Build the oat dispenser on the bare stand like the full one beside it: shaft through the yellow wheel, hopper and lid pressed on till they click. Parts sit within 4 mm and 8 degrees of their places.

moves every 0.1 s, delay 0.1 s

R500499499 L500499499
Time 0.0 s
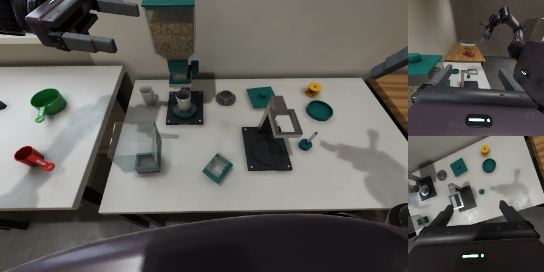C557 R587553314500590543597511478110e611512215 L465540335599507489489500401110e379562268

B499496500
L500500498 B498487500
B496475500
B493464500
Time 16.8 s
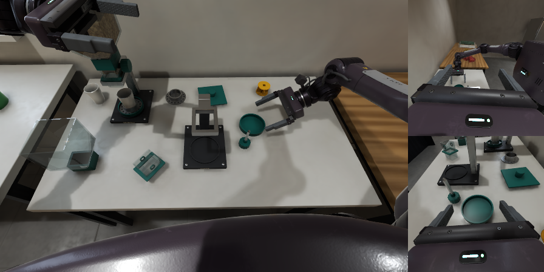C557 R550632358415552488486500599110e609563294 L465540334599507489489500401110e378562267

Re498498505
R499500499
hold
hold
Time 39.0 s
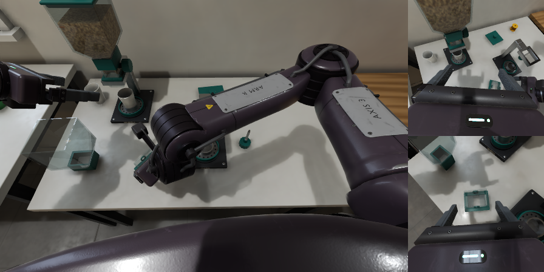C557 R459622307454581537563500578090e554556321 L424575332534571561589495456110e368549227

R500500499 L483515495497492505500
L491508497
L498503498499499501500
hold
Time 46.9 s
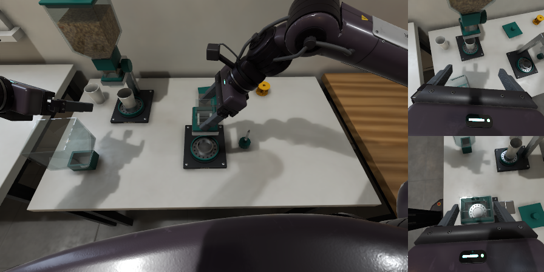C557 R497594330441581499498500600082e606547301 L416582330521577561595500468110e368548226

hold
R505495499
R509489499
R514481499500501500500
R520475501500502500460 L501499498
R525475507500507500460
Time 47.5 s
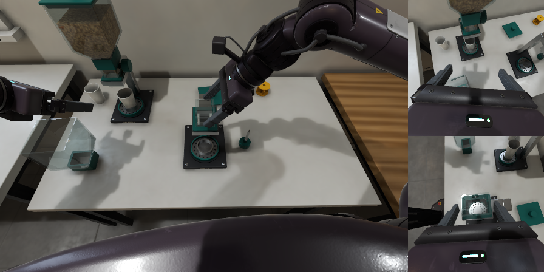C557 R501590329441581499499500600082e608546298 L416582330521577561595500468110e368548225

R530481515500513500460
R531492522500516500500
R531503528500518500460
R530511530500519500467
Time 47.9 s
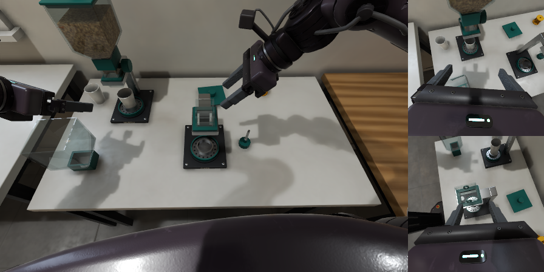C557 R513582336442581509516500599053e614544291 L416582330521577561595500468110e367548226

R529516529501519501500
R528520528501519501500
R528522527501519500500
R527523526501519500500
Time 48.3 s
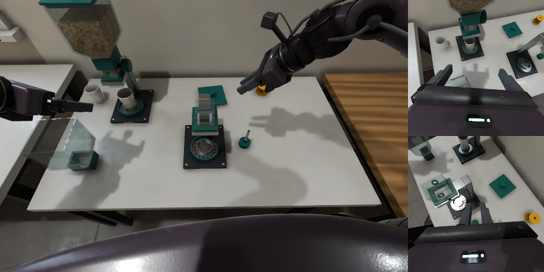C557 R525589350446580526543500590020e618547285 L416582330521577561595500468110e367548226

R526524526501519500500
R526525525500519500500e503503496
R525525524500519500500e501502498
R525524523501519500500
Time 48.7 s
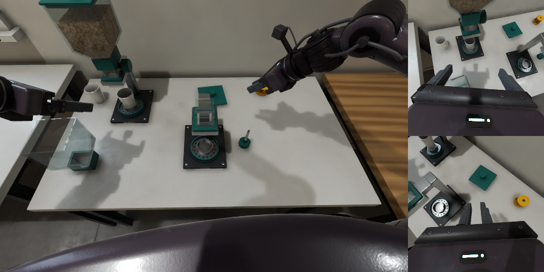C557 R537600362456580540567500574020e620549281 L416582330521577561595500468110e367548226

R525525522501519500500
R525526522501519500500
R525525523501519500500
R524525523501518500500
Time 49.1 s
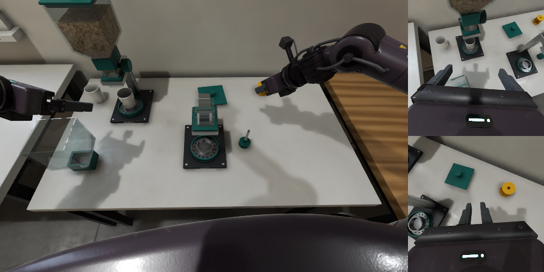C557 R548611372469580552586500551020e620551282 L416582330521577561595500468110e367548226

R523525523501518500500
R523526524501519500500
R521526524501519500500
R517525523501517500500
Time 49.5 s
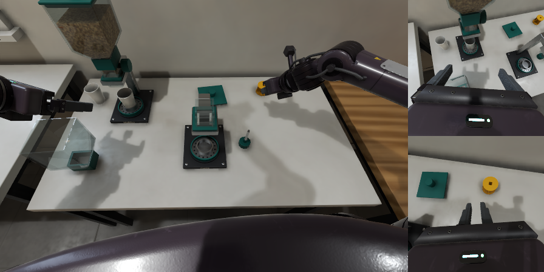C557 R558623383485579559597500525020e617555286 L416582330521577561595500468110e367548226

R513523521501514500500
R508517515501510500500
R503510508501506500500
R501504503
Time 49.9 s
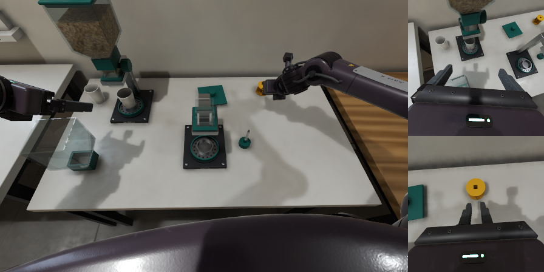C557 R564633392498579561600500504020e612559292 L416582330521577561595500468110e367548225

hold
R500499500500500500500
hold
hold
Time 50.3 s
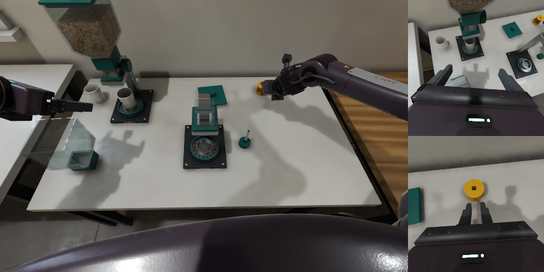C557 R565635394499579562600500501020e611560293 L416582330521577561595500468110e367548225

R500499499
R500500499
R500503502
R499508506
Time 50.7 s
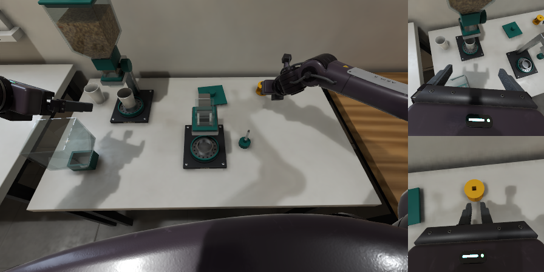C557 R565635394499579562600500501020e611560293 L416582330521577561595500468110e367548225

R499514510
R499517513
R500515511
R500510507
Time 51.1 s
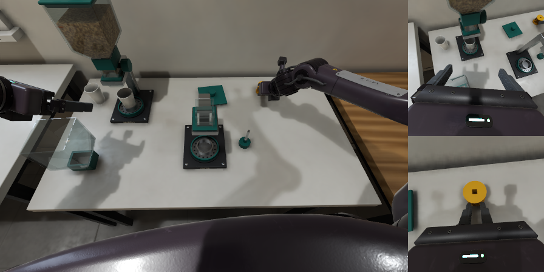C557 R564641399499579562600500501020e608563296 L416582330521577561595500468110e367548225

R500504503
hold
hold
R500499499500500501480
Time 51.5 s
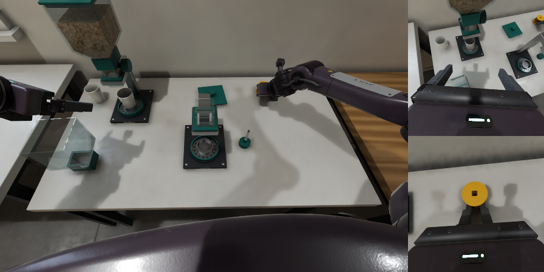C557 R564643401499579562600500501020e606564298 L416582330521577561595500468110e367548225

hold
hold
hold
hold
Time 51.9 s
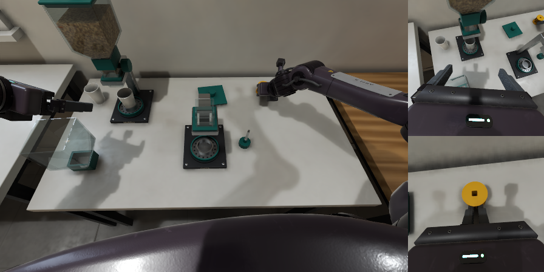C557 R564643401499579562600501501003e606564298 L416582330521577561595500468110e367548225

hold
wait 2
R500493499
R500487499
R500480498498503503500e500491502
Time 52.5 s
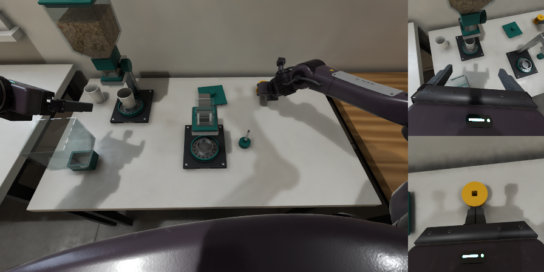C557 R564642400499579562600501501001e606564298 L416582330521577561595500468110e367548225

R498476494496506507500e501488502
R495476489494509510500e502492500
R493479484493510512500
R490480481492511513500
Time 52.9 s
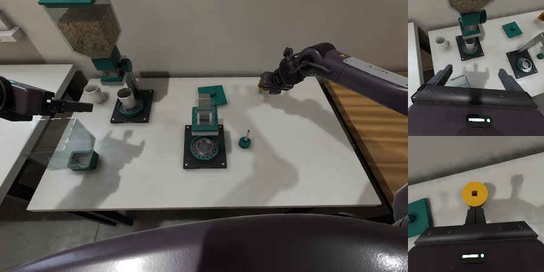C557 R563632397495582556599512491001e608560297 L416582330521577561595500468110e367548225

R489481479492511513500
R487481478492510514500
R485480477491510514500
R485479477491510513500
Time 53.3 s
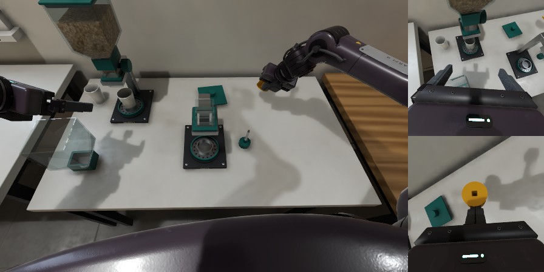C557 R557624388486587547591530473001e610558295 L416582330521577561595500468110e367548225

R484478476491510513500
R483477475491509514500
R482476475491509514500
R481474475490509514500
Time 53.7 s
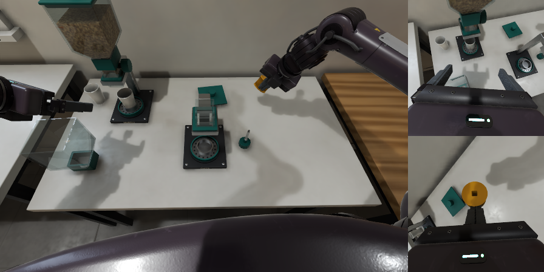C557 R550614378474589538579542455001e612556293 L416582330521577561595500468110e367548225

R480473475490509513500
R479472474489508513500
R477471474489508513500e501494499
R476470474489508513500e502488499
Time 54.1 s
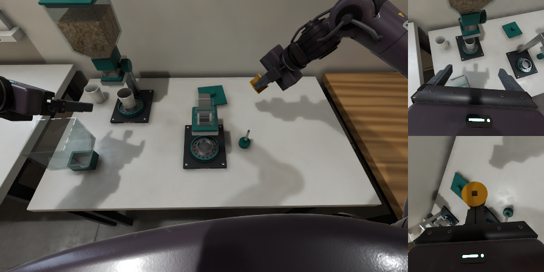C557 R541602367461587528562548438001e614554291 L416582330521577561595500468110e367548225

R475469473488508513500e501490498
R475468473488508513500e501494500
R474468473488508512500e501491500
R473468474487507512500e500491502
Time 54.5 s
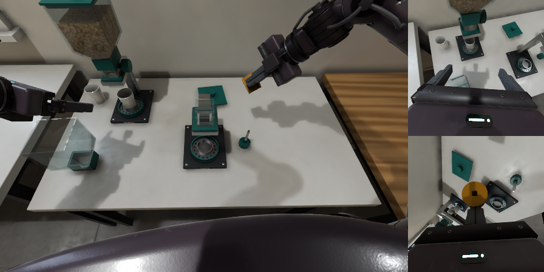C557 R530589355447583519544546423001e615550290 L416582330521577561595500468110e367548225

R471469474486507511500e497493505
R470470474486508511500e497498506
R470471474486508510500
R470474474486507510500
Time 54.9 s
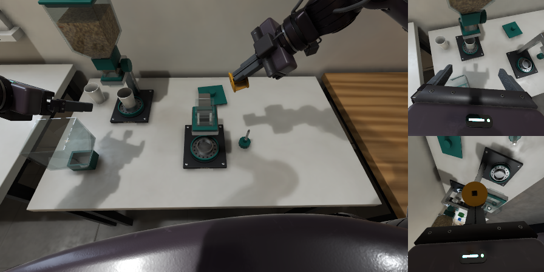C557 R517575344436576510527534410001e614547291 L416582330521577561595500468110e368548226

R469478475486508510500
R470484477485508509500
R472491480485508508500
R477502484486508507500
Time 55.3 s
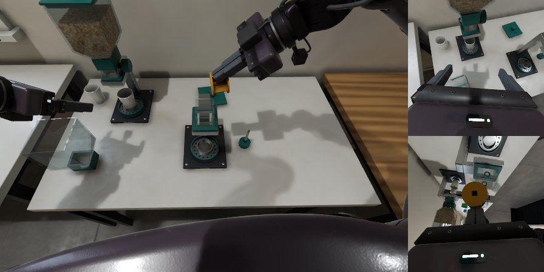C557 R502567333426567501510513401001e612549294 L416582330521577561595500468110e368548226

R484512488489507506500
R491514493493504505500
R497512497496502503500
R500507498498501501500
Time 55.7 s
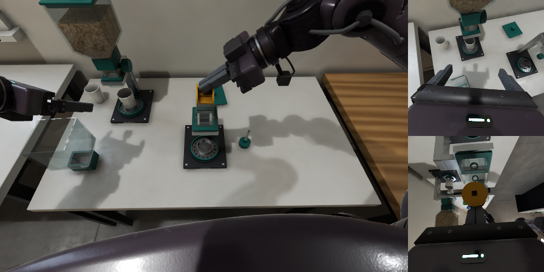C557 R497572330422562499503501400001e612553294 L416582330521577561595500468110e368548226

R501503499
R501501499500500500500
hold
hold
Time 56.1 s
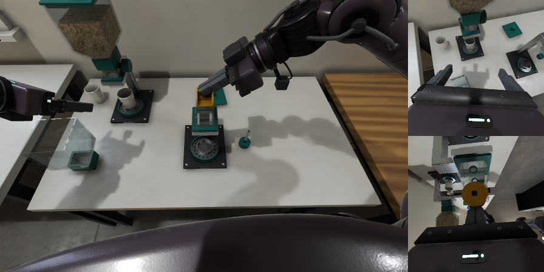C557 R497573330421562498502500400001e612554293 L416582330521577561595500468110e368548226

hold
R501504499
R502509499499500500500
R501514499
R501517499
R501518498
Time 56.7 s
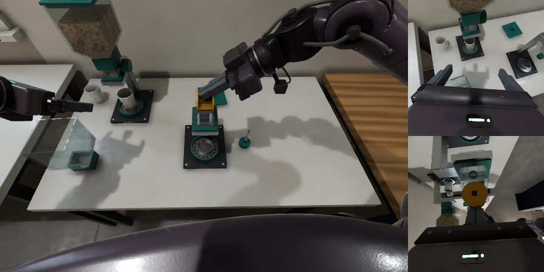C557 R497577330421562498502499400001e613555292 L416582330521577561595500468110e368548226

R501518498
R501515499
R501511499
R501506499
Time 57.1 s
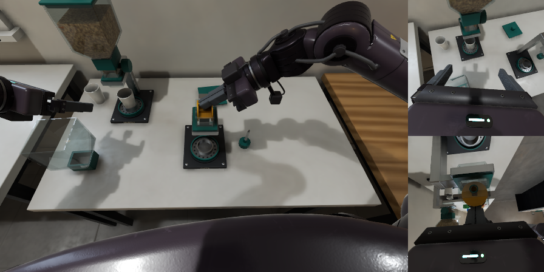C557 R497585330421562498502499400001e614558291 L416582330521577561595500468110e367548225

hold
hold
R500500499500500500513
hold
hold
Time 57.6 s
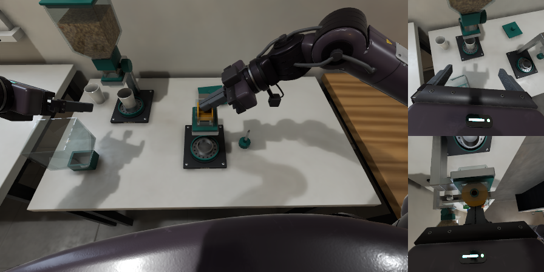C557 R497587330421561498502499400001e614558291 L416582330521577561595500468110e367548226

hold
hold
hold
R501499499
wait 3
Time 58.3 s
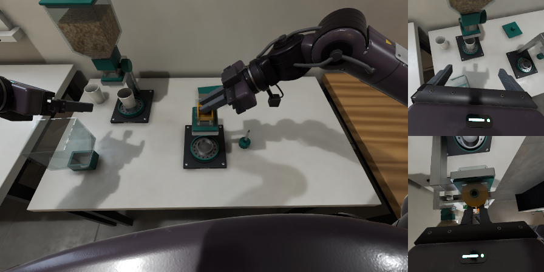C557 R497587330421561498502499400014e614558291 L416582330521577561595500468110e367548226

R505496500
R511491500500500500540
R519486499502499499540
R525484499505498498540
R526489500509495497540
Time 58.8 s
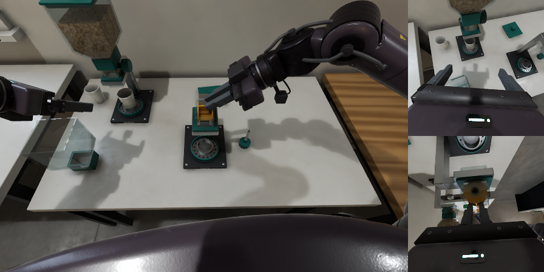C557 R503582330422562498503501400024e617555286 L416582330521577561595500468110e368548225

R524497500513492496535
R521505501515491495500
R518510501516491495500
R517514501515491495500
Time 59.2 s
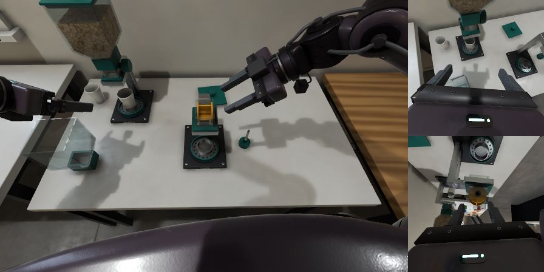C557 R512582331425566502513518403060e620553282 L416582330521577561595500468110e367548226

R516517501515491495500
R515518501516491494500
R514518501516491494500
R514518501516491495500
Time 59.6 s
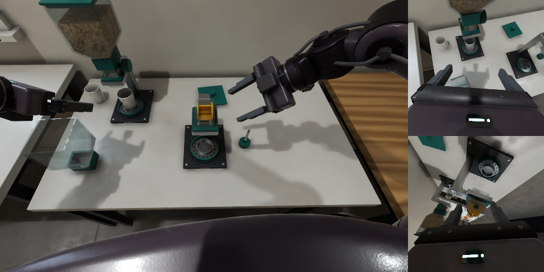C557 R519589331430571508529539412066e623552276 L416582330521577561595500468110e367548226

R513519501515491495500
R513518501515491494500
R514518501516491494500
R513517500516491495500
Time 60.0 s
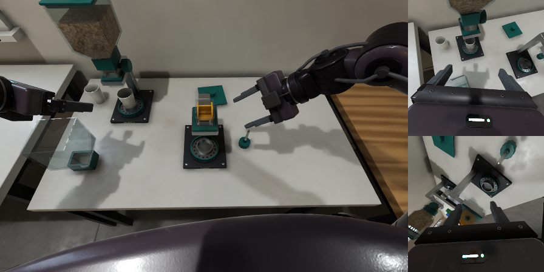C557 R524597333434574516544555429066e625551270 L416582330521577561595500468110e367548226

R513517499515491495500
R513516499515491494500
R512516499516492494500
R512515499516492495500
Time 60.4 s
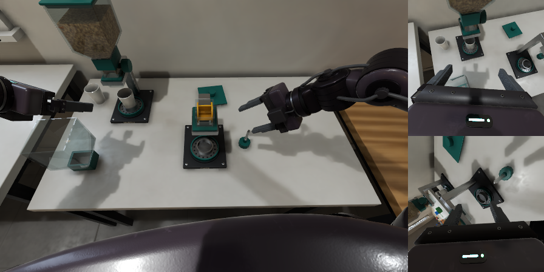C557 R530605333438574525558565450066e627549263 L416582330521577561595500468110e367548226

R512514499515491495500
R512514499515491494500
R511514498516491494500
R511512497516491494500
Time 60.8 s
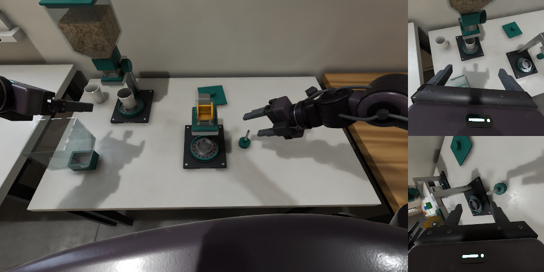C557 R535612333440572534568569475066e628546256 L416582330521577561595500468110e367548226

R511512497515490494500
R510512497515490494500
R510511497515491495500
R510510497515491495500e500498490
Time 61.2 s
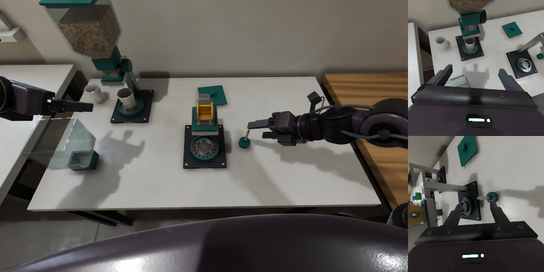C557 R540618332441569542576565501066e628543251 L416582330521577561595500468110e367548226

R510510497516491494500e500499491
R508509496516491494500e499497495
R508510495515491494500e499495498
R507510496515490495500
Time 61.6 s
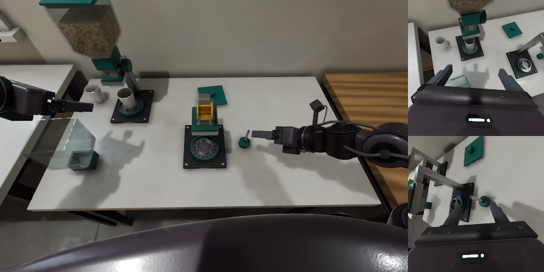C557 R544622331440563549579555527066e628541246 L416582330521577561595500468110e367548226

R507509495515490495500
R506508495515491494500
R505508495516491494500
R503509496516490495500
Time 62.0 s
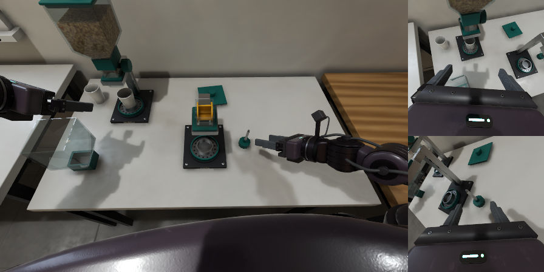C557 R547626329438557554578539549066e628539246 L416582330521577561595500468110e367548226

R502509496515490495500
R501508497515491494500
R499508498515491494500
R496508500514491495500
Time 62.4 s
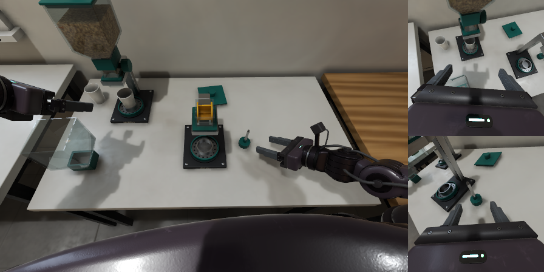C557 R548630328434549557572519567066e628541249 L416582330521577561595500468110e367548226

R495508502511493496500
R494505503508495498500
R496503502505497498500
R498501500
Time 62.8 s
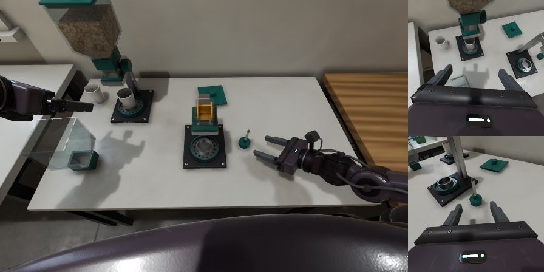C557 R546634329430543557564502577066e628546253 L416582330521577561595500468110e367548226

R499500499
hold
hold
hold
R497502502
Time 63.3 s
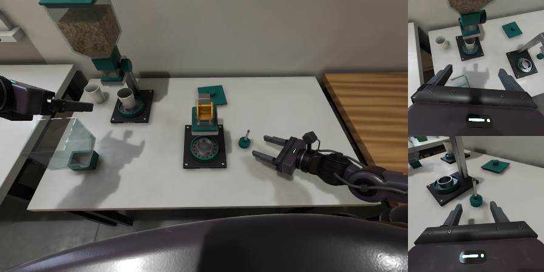C557 R545634329430543557564500577066e628546254 L416582330521577561595500468110e367548226

R492506505
R488509509
R485512511
R484513512501500500500
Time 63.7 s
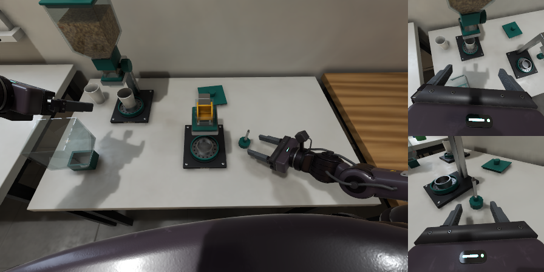C557 R541638332430543557564500577066e628550258 L416582330521577561595500468110e367548226

R484513512
R488510509
R492506506
R496503502
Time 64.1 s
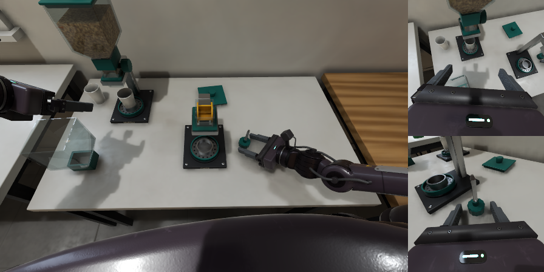C557 R535643337430542558563500577066e626558264 L416582330521577561595500468110e367548226

hold
hold
R500499499500500500460
R500499500500500500460
R500499500500500500460
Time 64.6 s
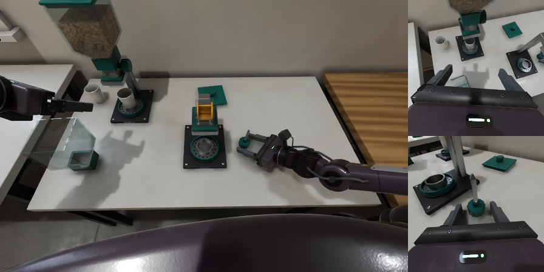C557 R535644338430542558564500577066e626560266 L416582330521577561595500468110e367548226

R500500499500500500460
R500500499500500500460
R500500499500500500490
R500500499500500500490
R500500499500500500490
hold
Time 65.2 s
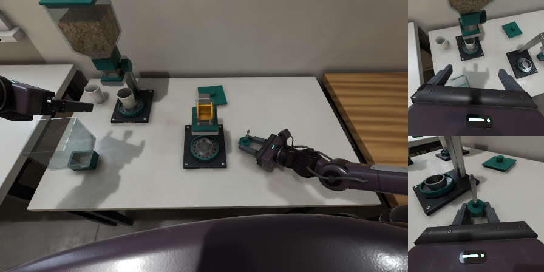C557 R535643338430542558564500577040e625560266 L416582330521577561595500468110e367548226

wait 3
R500494499
R500488499
R501479501500498497500
R501474502499497493500
R501477504498496488500
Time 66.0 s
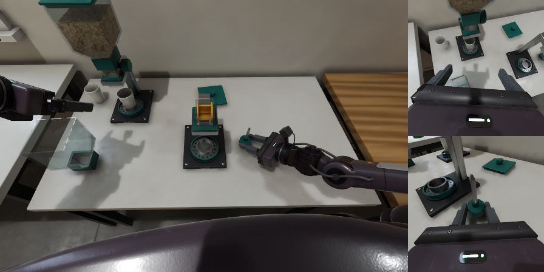C557 R535639338430544557563499578040e626556263 L416582330521577561595500468110e367548226

R500484505498495484500
R500488505498495483500
R499489504498495483500
R498489502498495482500
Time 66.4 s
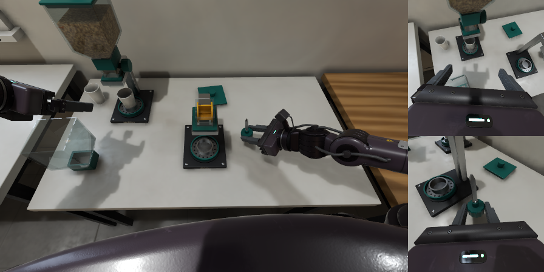C557 R535631340438560551556488582040e627552261 L416582330521577561595500468110e367548226

R498487499497495482500
R499485498497495482500
R498484497497496482500
R498482496497496482500e488505534
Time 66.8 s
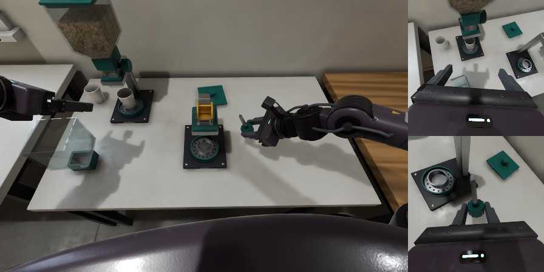C557 R534625341453576544545477587040e626553267 L416582330521577561595500468110e367548226

R498481495497496482500e483501540
R498480494497497482500e479500544
R499479493497497482500e475495545
R499480494497498484500e473487542
